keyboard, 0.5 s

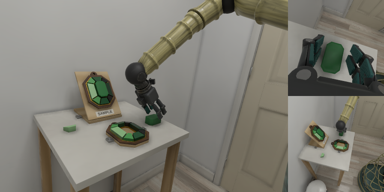R 83 268 739, 45 78 43, 70 0 -72, 67. Base. Camera 325, 3 26 96, 99 -11 0

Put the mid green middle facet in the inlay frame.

> f4
